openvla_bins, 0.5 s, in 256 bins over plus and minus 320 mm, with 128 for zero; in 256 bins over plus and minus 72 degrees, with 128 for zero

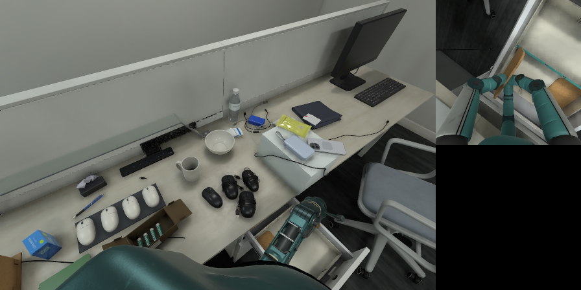R 393 301 809, 27 48 84, -77 62 -11, 1, tips 0 -12 152, 6 3 152, -6 4 151. Base. Head 41 49. Camera 1511, 0 -65 -76

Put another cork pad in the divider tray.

127 130 132 128 128 128 0 128 128 128 128 128 128 128 128 128 128 128 128 128 128
